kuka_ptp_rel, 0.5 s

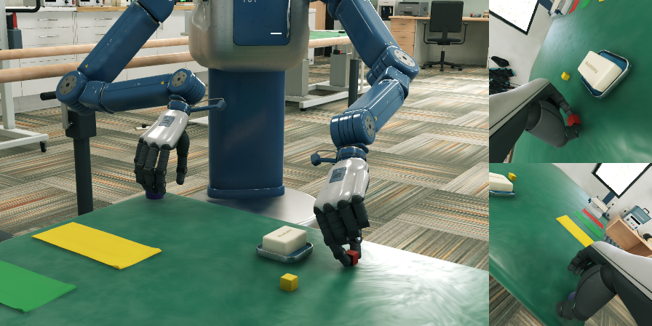R joints -1 45 -33 133 -2 -97 80, 494 -306 534, 0 -1 -100, 82 -57 0, 81, tips 21 16 177, 30 118 178, 6 118 178, -18 119 173, -40 122 155. L joints 56 12 -65 53 37 -42 -8, 966 49 504, 26 26 -93, -70 71 0, 9, tips 22 -45 176, 22 -88 178, 9 -63 92, -14 -60 82, -31 -59 74. Torso joints 173. Camera 2164 -362 1025, -96 15 -25, 15 99 1

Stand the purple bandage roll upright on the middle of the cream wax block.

R: PTP_REL {A1 -0.07, A2 1.44, A3 -1.72, A4 0.87, A5 -1.10, A6 -5.05, A7 -3.25}
R: GRIP(88.0)
R: SET_thumb({thumb_x 0.0, thumb_y -1.1, thumb_z 0.0})
R: SET_little({little_x 0.7, little_y 1.2, little_z 0.1})
L: GRIP(0.0)
